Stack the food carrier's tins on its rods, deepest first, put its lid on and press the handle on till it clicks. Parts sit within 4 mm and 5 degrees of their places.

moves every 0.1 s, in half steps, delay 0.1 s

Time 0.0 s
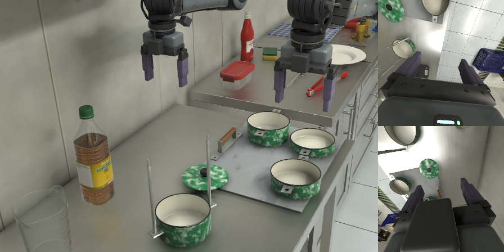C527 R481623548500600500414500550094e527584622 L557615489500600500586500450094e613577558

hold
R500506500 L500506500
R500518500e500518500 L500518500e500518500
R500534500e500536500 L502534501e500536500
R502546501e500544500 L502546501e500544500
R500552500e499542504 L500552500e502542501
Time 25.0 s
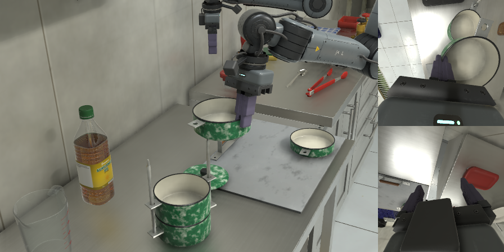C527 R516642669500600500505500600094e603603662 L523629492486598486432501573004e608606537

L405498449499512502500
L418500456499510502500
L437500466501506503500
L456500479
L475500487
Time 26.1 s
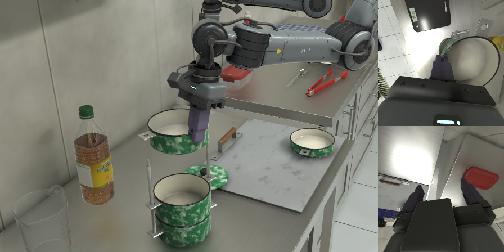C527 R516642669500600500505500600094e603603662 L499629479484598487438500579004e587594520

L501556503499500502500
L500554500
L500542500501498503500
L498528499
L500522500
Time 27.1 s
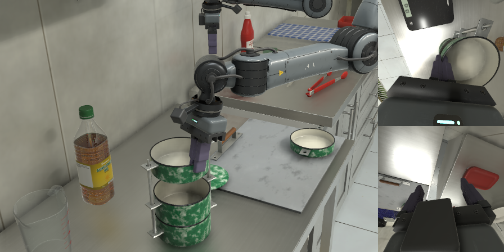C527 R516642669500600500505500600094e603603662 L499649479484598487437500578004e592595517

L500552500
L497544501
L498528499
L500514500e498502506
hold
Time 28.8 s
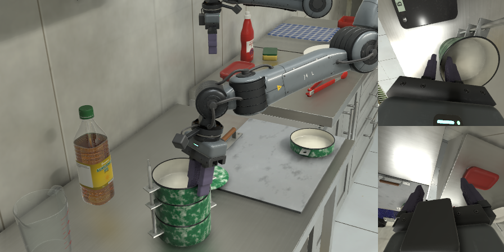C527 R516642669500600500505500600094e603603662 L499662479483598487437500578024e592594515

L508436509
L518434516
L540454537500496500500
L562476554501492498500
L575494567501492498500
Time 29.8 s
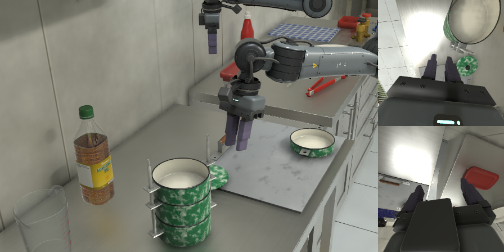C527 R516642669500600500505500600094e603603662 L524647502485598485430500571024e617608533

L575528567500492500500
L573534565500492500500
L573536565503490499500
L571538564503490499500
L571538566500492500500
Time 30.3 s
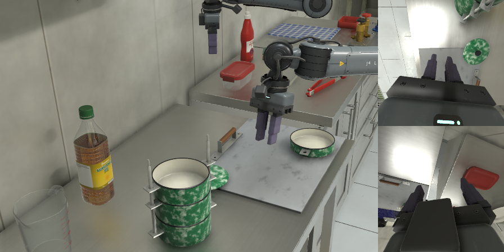C527 R516642669500600500505500600094e603603661 L545655521486598484424500565024e641608533

L571536564500490500500
L571536564500490500500
L569538565502492501500
L570536563503492499500
L571536564501490498500
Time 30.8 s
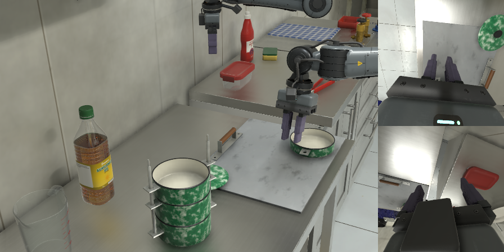C527 R516642669500600500505500600094e603603662 L564665539487598482418500558024e655602516

L571538566500490500500
L570538563502492501500
L571536564503492499500
L571536566501490498500
L570536563500490500500
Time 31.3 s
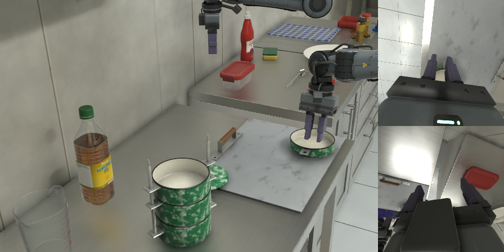C527 R516642669500600500505500600094e603603662 L584675557489598482413500550024e646596500

L565532558500492500500
L554526546501496498500
L539518536
L524512523
L513506511
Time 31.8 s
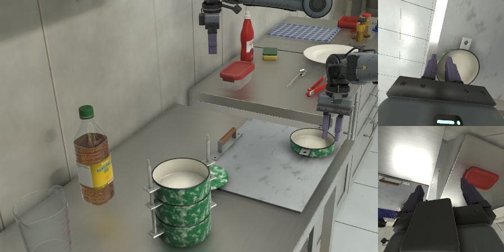C527 R516642669500600500505500600094e603603662 L600684571491598481411500545024e632599502

L506502506
hold
hold
hold
L504508512
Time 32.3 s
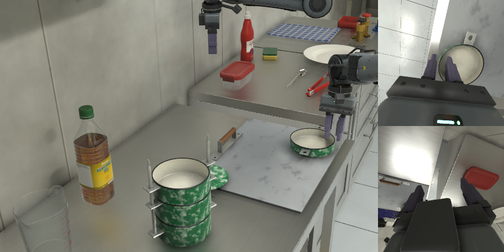C527 R516642669500600500505500600094e603603662 L601684572491598481411500545024e632599502

L511518523
L510528520e499512523
L506534513502502501500e506510521
L504532506
L502526501
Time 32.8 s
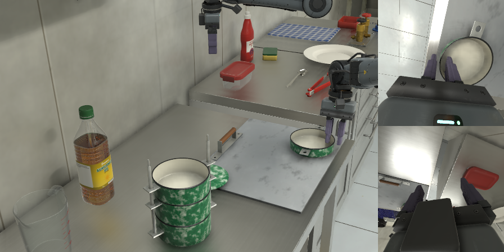C527 R516642669500600500505500600094e603602662 L603691577491598482411500545024e631601507

L500518500
L500512500
L500506500
hold
L500500500
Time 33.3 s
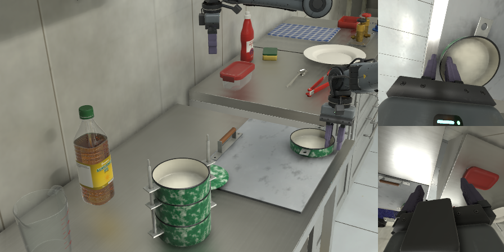C527 R516642669500600500505500600094e603602662 L603695577490598482411500545024e632602508

hold
L500500500500500500476
hold
hold
hold
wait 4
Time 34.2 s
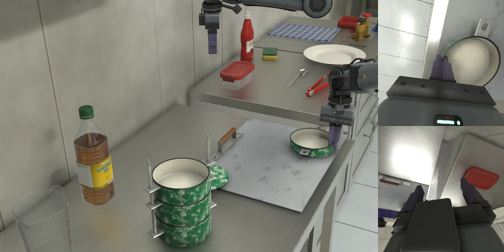C527 R516642669500600500505500600094e603602662 L603695577491598482411500545004e632602509

L500496500
L500476500
L500452500
L498432499
L493424496
L479430480500504500500
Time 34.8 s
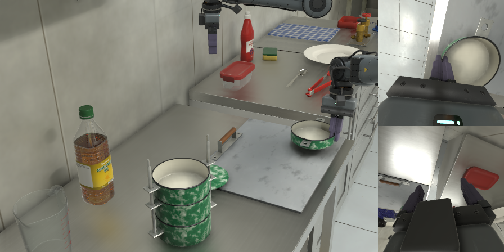C527 R516642669500600500505500600094e603602662 L604685577491598482411500546004e630600505

L461440464498506499500
L441458449500508500500
L428476438499508502500
L424484430499508502500
L420484431499510502500
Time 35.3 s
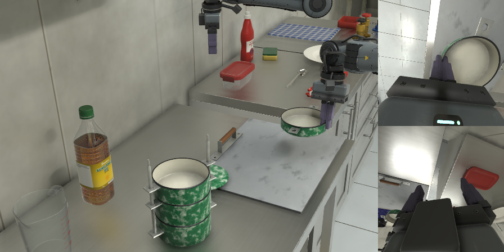C527 R516642669500600500505500600094e603602661 L591671565490598482414501551004e640596498

L420484429499510502500
L418484429499508502500
L420482429499508502500
L422478430499508502500
L423470432499508502500
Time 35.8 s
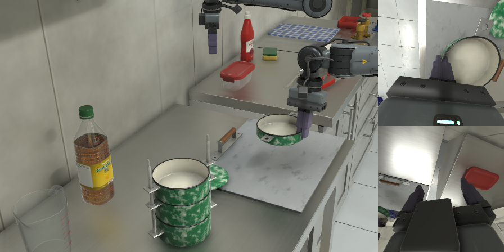C527 R516642669500600500505500600094e603602662 L570667545489598483418501558004e655600512

L425460435499508502500
L430450439499508502500
L435440442499508502500
L439432448499508502500e446518541
L442426451500510500500e439514532
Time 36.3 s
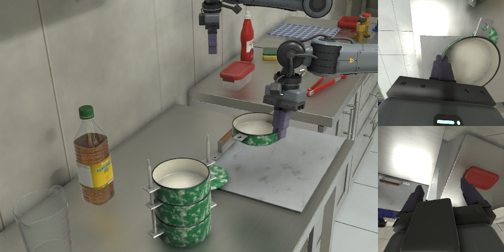C527 R516642669500600500505500600094e603603662 L549653526487598484424500565004e645608532

L443424449500510500500e428510527
L441428449499508502500
L437442443499508502500
L430458437500508500500
L423476432500508500500
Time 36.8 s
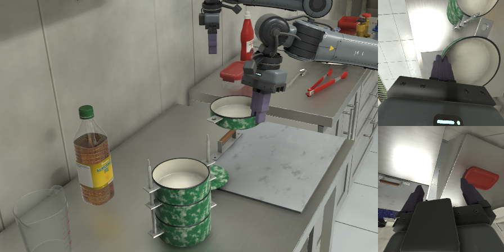C527 R516642669500600500505500600094e603602662 L535636512485598485430500571004e627609537

L422488430499508502500
L423496428499508502500
L421498427499508502500
L422498430499508502500
L427498434499508502500
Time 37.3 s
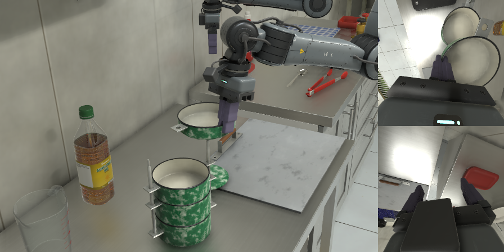C527 R516642669500600500505500600094e603602662 L511633491485598487436500577004e599602527

L442500447
L458500461499502502500
L474500477
L485500487
hold
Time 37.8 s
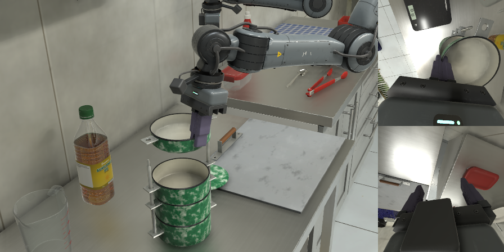C527 R516642669500600500505500600094e603602662 L499633479484598487439501579004e589595521

hold
L500498500
hold
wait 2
L500524500
L500546500502498501500
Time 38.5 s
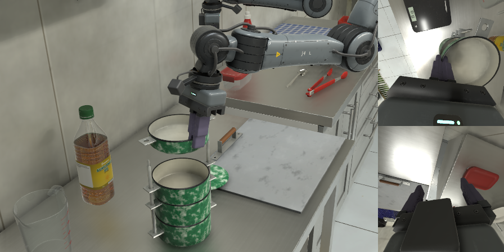C527 R516642669500600500505500600094e603602662 L499633479484598487438500579004e589595520

L501548503
L500538500
L500532500
L500526500
L500524500
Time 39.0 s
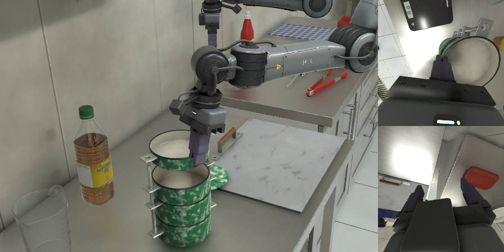C527 R516642669500600500505500600094e603602662 L499644479484598487438500578004e591595520

L500524500
L500532500
L500538500
L500530500
L500516500
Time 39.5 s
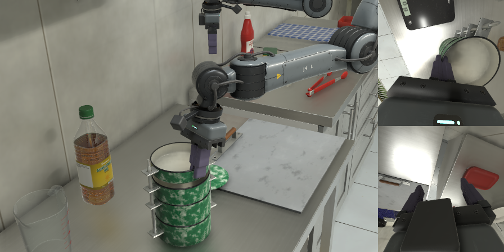C527 R516642669500600500505500600094e603602662 L499654479484598487438500578004e592595518

L497506501
hold
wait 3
L500500500500500500538
hold
hold
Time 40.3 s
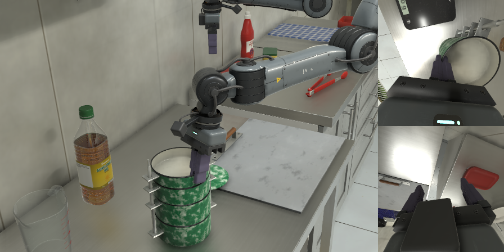C527 R516642669500600500505500600094e603602662 L499655479484598487438500578004e592595518

hold
L500500500
hold
hold
hold
L500488500
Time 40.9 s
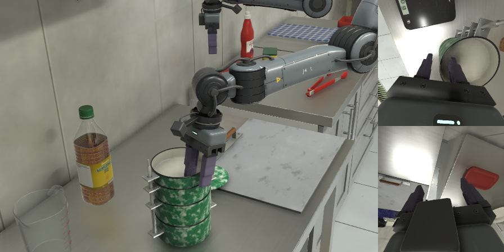C527 R516642669500600500505500600094e603602662 L499655479484598487438500578042e592595518

L500464500
L500442500
L500428500
L501424511
L502430526503498499500
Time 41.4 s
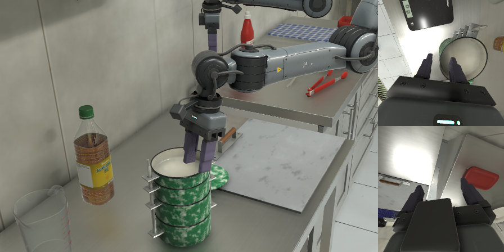C527 R516642669500600500505500600094e603602662 L499644479484598487438500578042e591595519

L504450552503496497500
L505476580503492497500
L508494596504490495500
L511500601504490493500
L508500602504490495500
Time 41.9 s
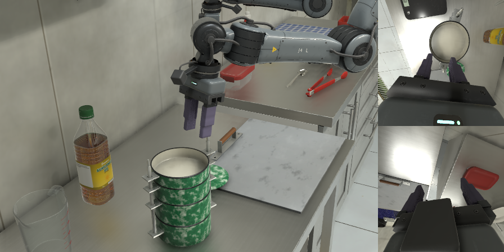C527 R516642669500600500505500600094e603602662 L500632496487598489433499575042e591598527

L508504602504490495500
L509516598506490496500
L507532593506490496500
L507552580506488496500
L506572565506490496500
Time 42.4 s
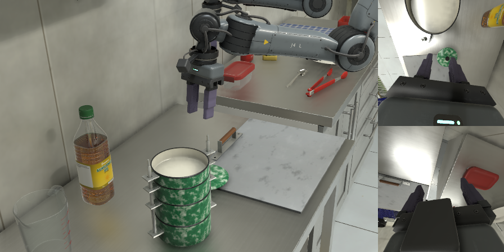C527 R516642669500600500505500600094e603602662 L502636523492599492426500568042e594601536

L505588548506490496500
L504592539506490496500
L503594535506490496500
L503594535505490497500
L504592533505490497500
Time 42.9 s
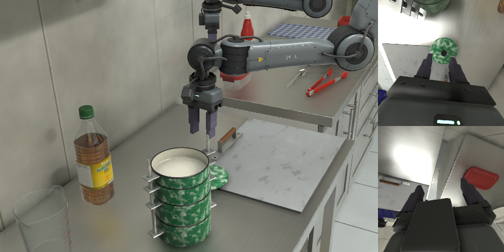C527 R516642669500600500505500600094e603602662 L503659537497600496420500560042e595601540

L504588533505490497500e483494520
L501576528504492499500e480492521
L501556522503496499500
L501536511
L498520506
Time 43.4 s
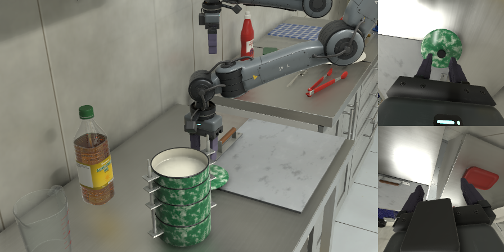C527 R516642669500600500505500600094e603602662 L504682545500600500415500553042e590599544

L501512504
hold
hold
hold
hold
L500518500
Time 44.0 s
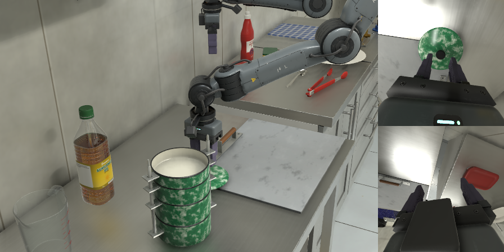C527 R516642669500600500505500600094e603602662 L504685546500600500415500553042e589598544

L500538500
L500542500
L501536498
L500526500
L500514500
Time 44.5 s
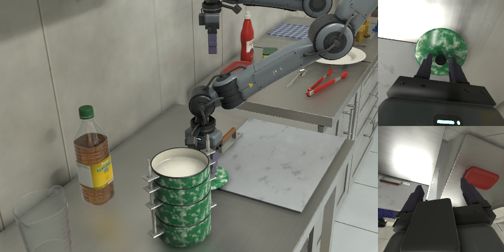C527 R516642669500600500505500600094e603602662 L504693546500600500415500553042e584595544

L500506500
L500502500
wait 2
L500500500500500500460
L500500500500500500460
L500500500500500500460
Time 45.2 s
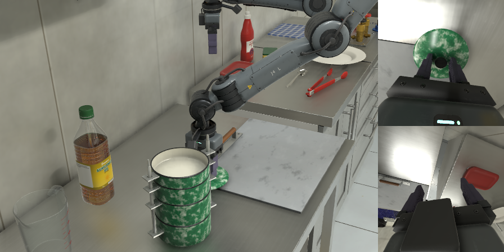C527 R516642669500600500505500600094e603602662 L504695546500600500415500553042e582594544

L500500500500500500463
hold
hold
L500486500
L500462500
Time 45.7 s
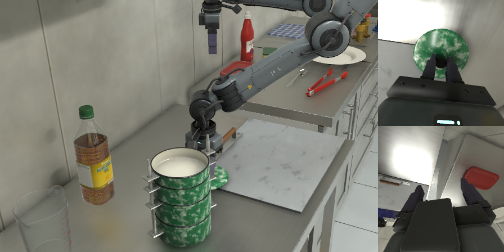C527 R516642669500600500505500600094e603602662 L504694546500600500415500553027e583595544

L500440500
L500426500500496500500
L497416495500488500500
L496410488500480500500
L492406478500472500500
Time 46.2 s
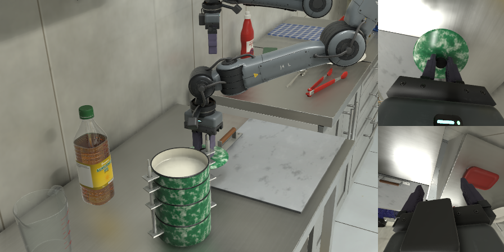C527 R516642669500600500505500600094e603602662 L504673545499600500411499546027e593600543

L491402472501468498500
L490398467501466498500
L487396464500466500500
L487398462498466499500
L487400462499466497500
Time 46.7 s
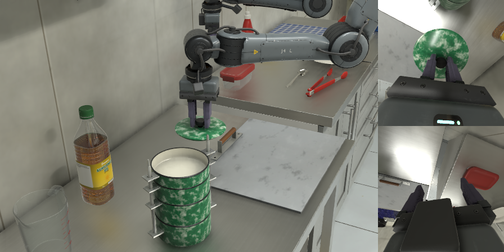C527 R516642669500600500505500600094e603602662 L502648537499600500402499519027e593600542

L485420451501468498500
L479450432500468500500
L475478416500468500500
L472492402500468500500
L469498397500468500500
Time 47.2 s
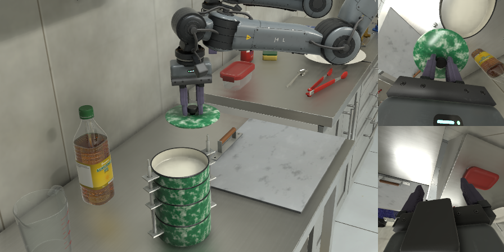C527 R516642669500600500505500600094e603602662 L496633516500600500401500485027e583594533

L469498397499468502500
L473498409497474501500
L481498430497484501500
L486498453
L492500472
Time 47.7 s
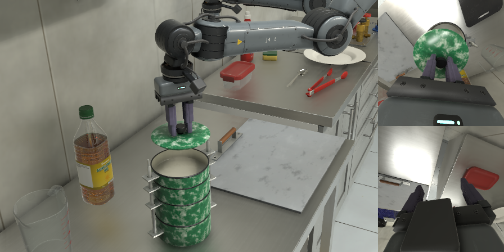C527 R516642669500600500505500600094e603602662 L490633495500600500406500466027e576586525

L496500486500500500500
hold
hold
L500500500
hold
L500510500
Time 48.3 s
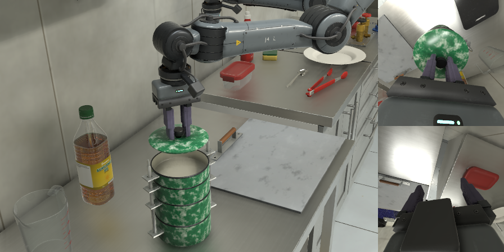C527 R516642669500600500505500600094e603602662 L489633492500600500406500466027e574584523

L500530500
L500544500
L500550500
L500544500
L500532500
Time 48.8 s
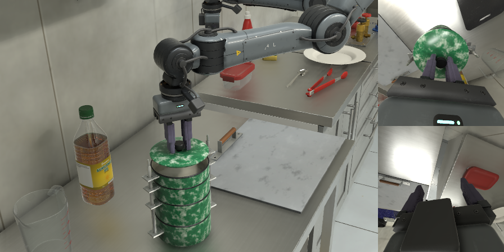C527 R516642669500600500505500600094e603602662 L489643492500600500406500466027e574584523

L498522499
L498514499
L500508500
hold
hold
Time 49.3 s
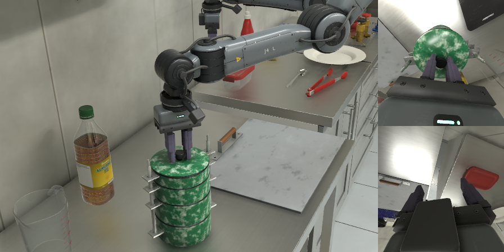C527 R516642669500600500505500600094e603602662 L489648492500600500406500466027e574584524

hold
L500500500500500500510
L500500500500500500509
hold
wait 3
L500486500
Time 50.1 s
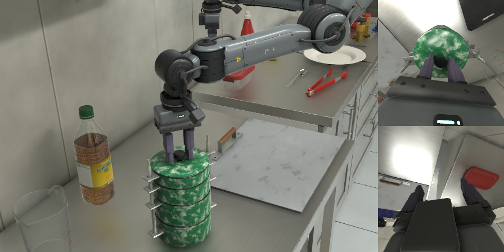C527 R516642669500600500505500600094e603602662 L489648492500600500406500466036e574584524

L500462500
L503442505
L507432517501502498500
L515442543501508498500
L524466573500516500500
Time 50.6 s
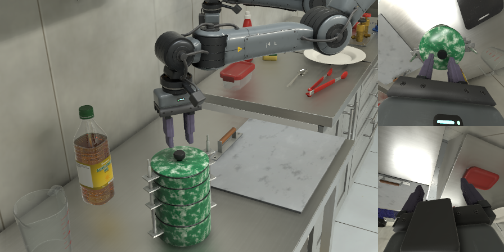C527 R516642669500600500505500600094e603602662 L490636494500600500406500467036e575585524

L533490596500522500500
L535500602501524498500
L535504602501524498500
L533512602501524498500
L534526600503526499500
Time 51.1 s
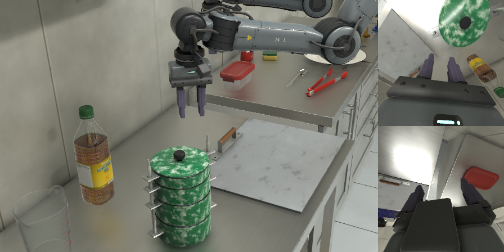C527 R516642669500600500505500600094e603602662 L498632518500600499401500486036e585596534

L533538596502526501500
L532550589500524500500
L527560583500524500500
L526564580500524500500
L528566579501524498500
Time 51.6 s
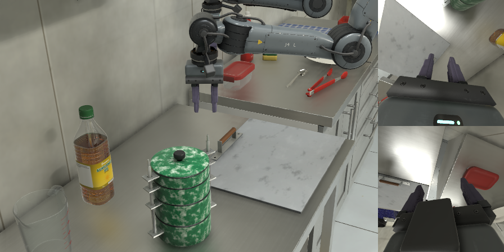C527 R516642669500600500505500600094e603602662 L507645546500600499401500512036e598603545

L528566579503524499500
L528566581502524501500
L528566579500524500500
L528566581500524500500
L527564578502524501500
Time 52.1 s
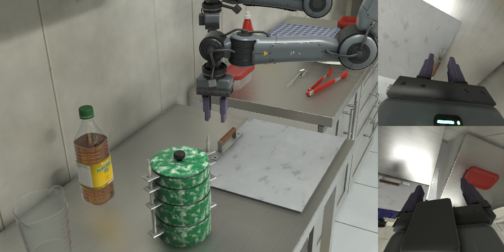C527 R516642669500600500505500600094e603602662 L515664568501600499406501535036e603604550

L527564577502524501500
L524556567500520500500e501498522
L516542552500512500500
L511528535
L507516517
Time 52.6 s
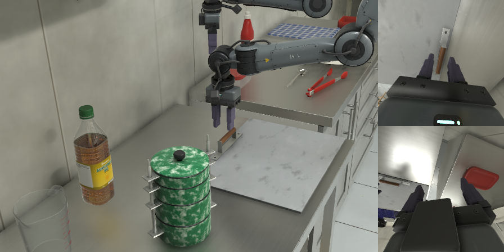C527 R516642669500600500505500600094e603602662 L521678586501600500413501550036e603604554

L503508509
hold
hold
hold
hold
L505512510
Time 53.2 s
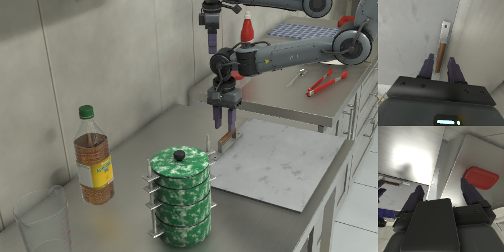C527 R516642669500600500505500600094e603602662 L521680588500600500413501550036e603604555

L511526518501502503500
L509536516
L508540509
L501536504
L499528502
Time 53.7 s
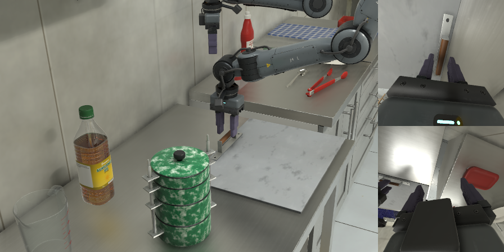C527 R516642669500600500505500600094e603602662 L523688591500600500414500551036e602603556

L500520500
L501514498
hold
hold
hold
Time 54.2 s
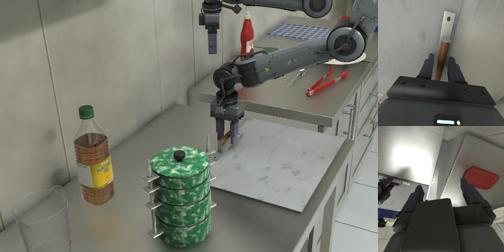C527 R516642669500600500505500600094e603602662 L523693592499600500414499551036e600602557

hold
L500500500500500500464
hold
hold
hold
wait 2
